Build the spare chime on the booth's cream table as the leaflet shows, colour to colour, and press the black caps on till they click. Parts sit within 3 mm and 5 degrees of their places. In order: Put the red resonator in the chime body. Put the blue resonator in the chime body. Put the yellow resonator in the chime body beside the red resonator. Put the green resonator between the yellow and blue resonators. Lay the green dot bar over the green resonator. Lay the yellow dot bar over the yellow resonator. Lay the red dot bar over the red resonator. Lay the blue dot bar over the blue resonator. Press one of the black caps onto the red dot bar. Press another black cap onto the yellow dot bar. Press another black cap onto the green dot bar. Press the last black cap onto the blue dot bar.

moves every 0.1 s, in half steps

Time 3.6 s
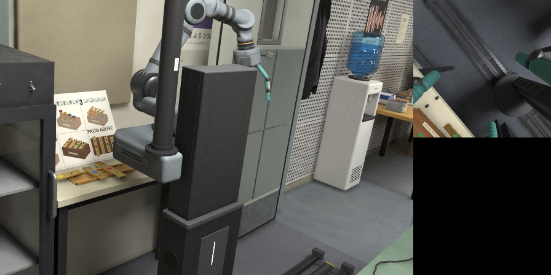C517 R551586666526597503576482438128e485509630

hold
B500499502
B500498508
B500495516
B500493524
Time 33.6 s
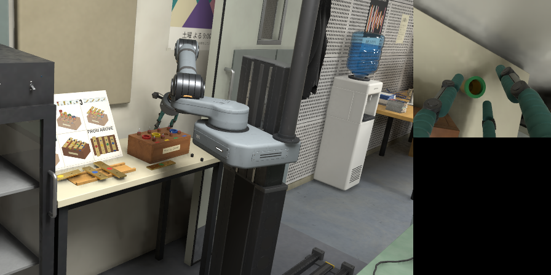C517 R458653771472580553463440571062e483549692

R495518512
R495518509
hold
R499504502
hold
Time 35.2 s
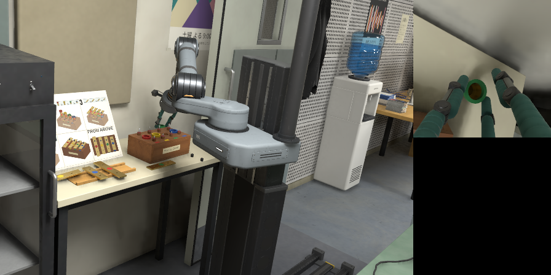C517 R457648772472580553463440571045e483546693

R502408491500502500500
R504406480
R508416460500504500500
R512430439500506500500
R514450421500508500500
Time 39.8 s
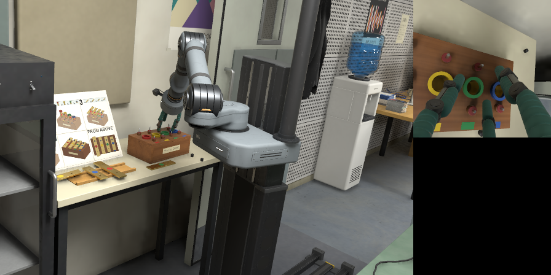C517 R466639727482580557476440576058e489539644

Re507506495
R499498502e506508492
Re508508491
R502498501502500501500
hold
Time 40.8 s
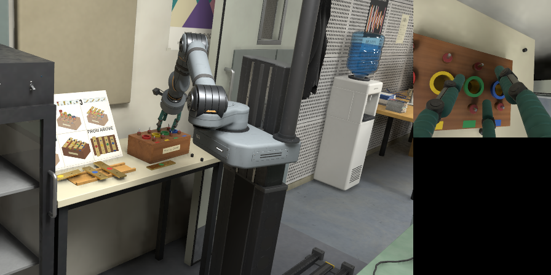C517 R467638726483580558477439576058e490539641

R494478435510522501460e466444466
R491488424513528500460e454454461
R497498419513532497462
R499500421511534496500
R500500419511534496500
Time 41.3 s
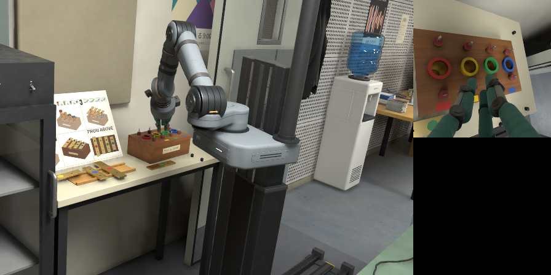C517 R465635704501572570499430572013e479530630

R498502418513534497500
R497504417513534497500
R498508418513534497500
R499522421513534497500
R497542422511532496500
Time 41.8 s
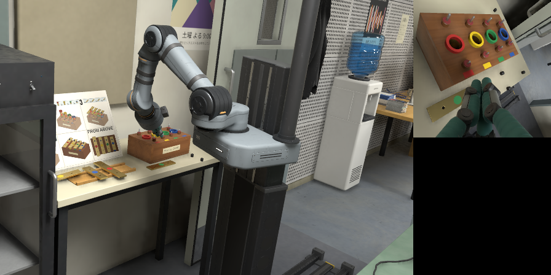C517 R464637684521563574517423561003e464534617

R497562435508526496500
R499578455507518498500
R501578474504510498500
R500564487500504500500
R501542496499502502500
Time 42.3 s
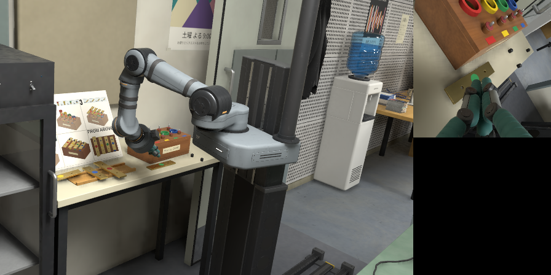C517 R464656674534558574524419553003e450554613

hold
hold
hold
hold
R507512516
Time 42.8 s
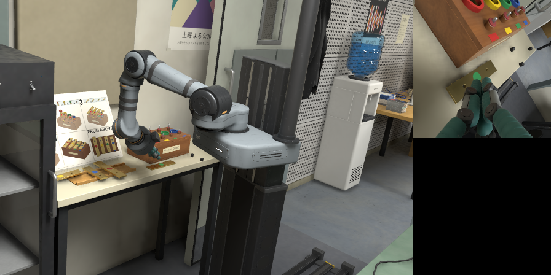C517 R464657674534559574524419554003e449556613

R516524534
R522528542
R522526539
R515526526
R507524514
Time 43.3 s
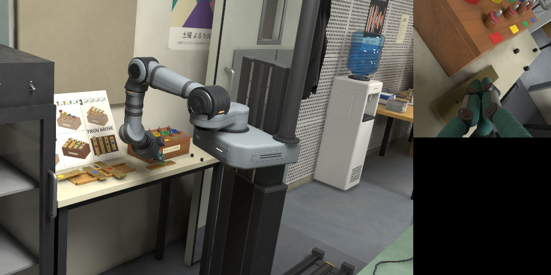C517 R469664683534559573524419554003e451562623

R503522505
R502520501
R500512500
hold
R502512494
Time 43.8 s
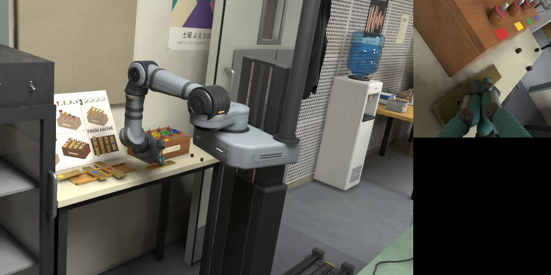C517 R469667684534558574524419553003e451566623

R507512488
R511512481
R515512476
R515512479
R514512480
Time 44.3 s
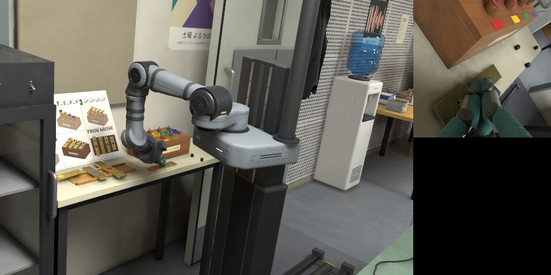C517 R471667680533558575524418552003e452566621

R510512485
R509510489
R506500492
R508486494
R504472498497502500500
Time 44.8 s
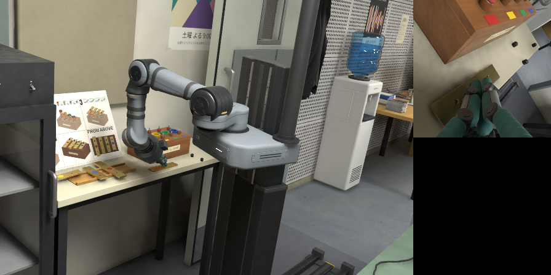C517 R472665679533559574525419553003e453564620

R500468500497506500540
R498480499497516500540
R497494500497524500540
R497500500496526502540
R498502499496526502540
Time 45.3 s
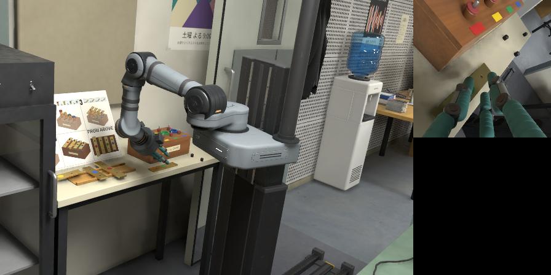C517 R472661678545561565535421551032e449558623

R501502498497522503540
R500502500497516503534
R498500499499508502500
R500500500
hold
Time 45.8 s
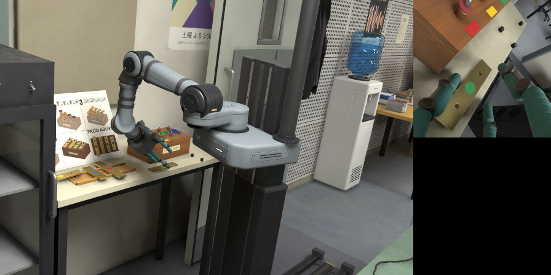C517 R472661678551563559541422548070e446558625

hold
R500506506500500500481
R502514510500502500500
R502518510
R502516504
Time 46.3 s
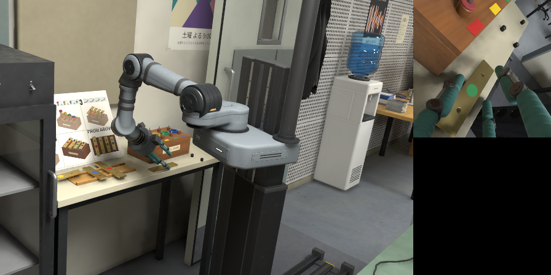C517 R472664680551563559541422547059e446561627

R502514501
R500514500
R500510500
R500510500499500502486
hold
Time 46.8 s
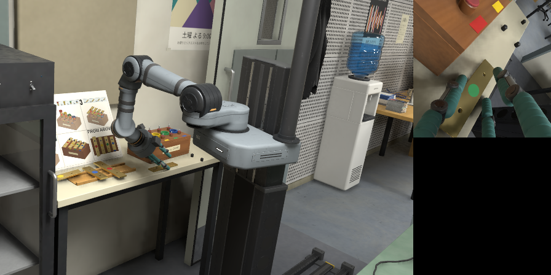C517 R472665680551562559541422547051e446562627

hold
hold
hold
hold
R502504501
R502486501500500500507
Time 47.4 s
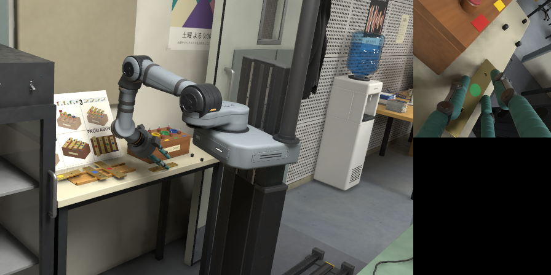C517 R472666680551563559541422547040e446562627

R502460501e516466493
R502426501
R500404503500498500500
R501396511500492500500
R498400522501482498500
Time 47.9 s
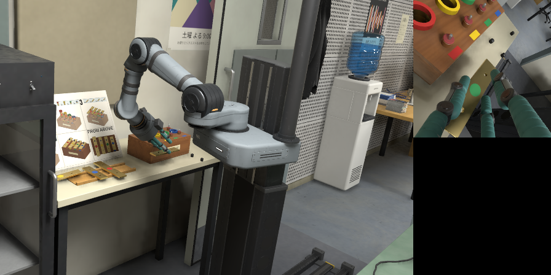C517 R472646681548564560540423549040e453543624

R498424530501474498500
R498450537501466498500
R494474542501462498500
R494492542501462498500
R495500540501462498500
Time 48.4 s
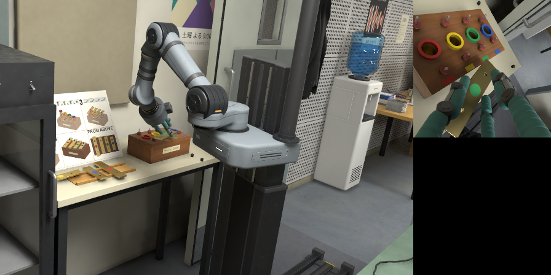C517 R471633691528563573522422559040e466532622

R493500539500462500500
R493500539500462500500
R495500540500462500500
R493500539502462501500e553498527
R493498539500462503500e547494537
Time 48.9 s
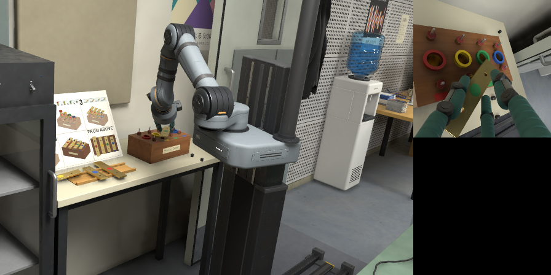C517 R469633702500562578500422562040e480532627

R495500537499462502500e546494541
R493502539500462500500e545496546
R493498539500462500500e543498549
R496500539499460502500e546500557
R496500539499460502500e545502559
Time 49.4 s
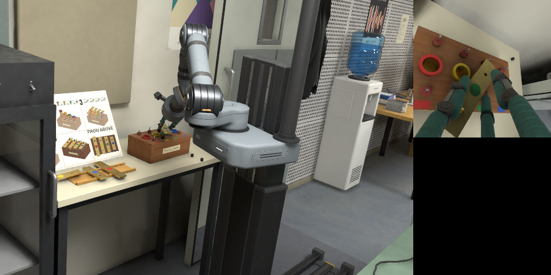C517 R468633712473563573477422559040e491531640

R493500539502462501500e539504556
R496498539502462501500e537502562
R496500539499462502500e533502572
R496500539499462502500e532504577
R496500536502464501500e530510570
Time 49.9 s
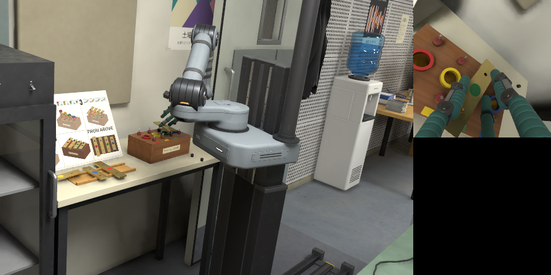C517 R466633721451563560460423549040e500532658

R500500528502470501500
R500500521500478500500
R498498512500488500500
hold
R500500500
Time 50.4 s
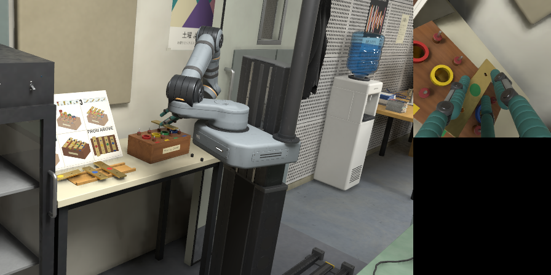C517 R466633727439563549451422539040e504533666

hold
hold
R506508500
R508516499502498501500
R507518501
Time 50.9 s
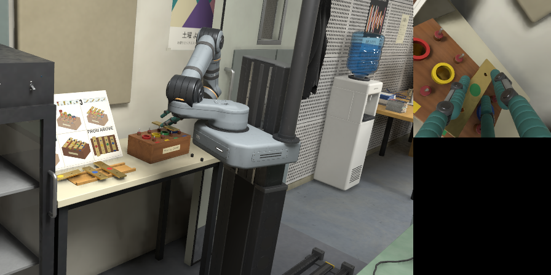C517 R467635727439562549451422539040e505535667

R504518501
R500518500
R500518500
R500512500
hold
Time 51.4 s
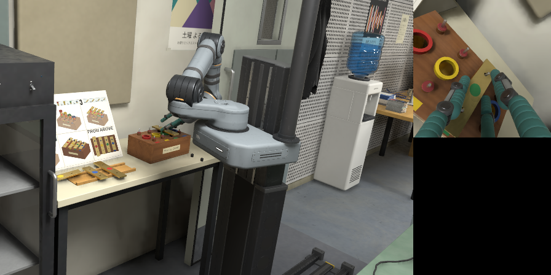C517 R467640727439562549451422538040e506539670

hold
hold
hold
R500500500500500500510
hold
hold
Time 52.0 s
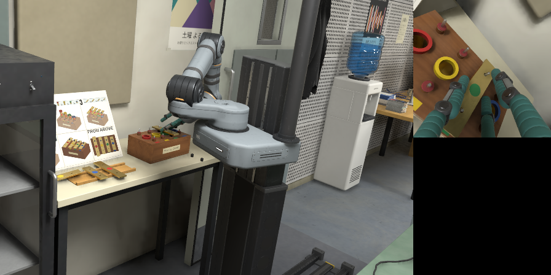C517 R467640727439562549451422538043e506539670

hold
R501496498
R504482495
R503468487500498500520
R480472462500488500500
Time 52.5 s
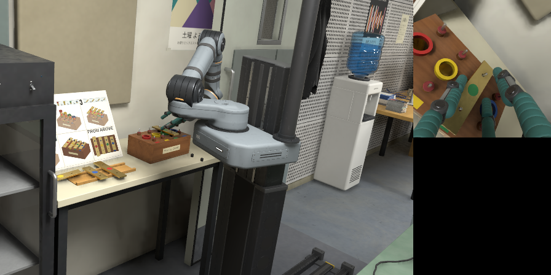C517 R468636725439562548451422538050e506536668

R453484435498478499500
R435496419500472497500
R429504414501468498500
R429508414501468498500e471504481
R429508414498468499500e467504480
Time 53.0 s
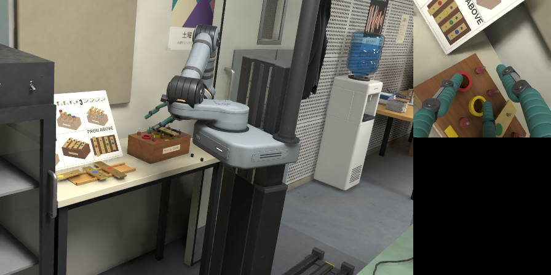C517 R451635705429563532441423524068e500532662

R427506413500468497500
R427506413501468498500
R429508414500468500500
R430508415498468499500
R429508414500468497500
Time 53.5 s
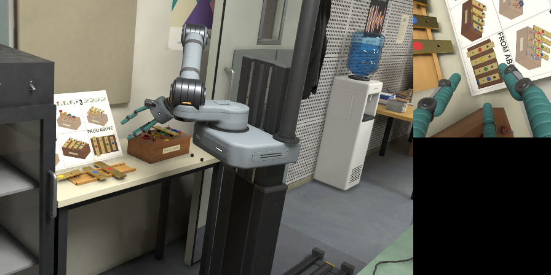C517 R432637681424565510436424505070e489532658

R430506412501468498500
R430506412501468498500e447508473
R431506414498468499500e446504468
R431506414500468497500
R430506415501470498500
